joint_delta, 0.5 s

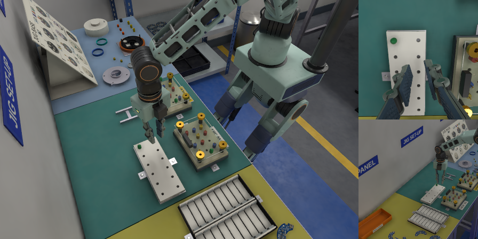R joints -31 42 -33 94 27 53 66, 554 76 110, -1 0 -100, -98 -22 1, 25. Torso joints 353. Base. Camera 725 527 756, -32 -56 -77, -87 49 0

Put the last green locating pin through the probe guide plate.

R585590525401522503457500 B500500500
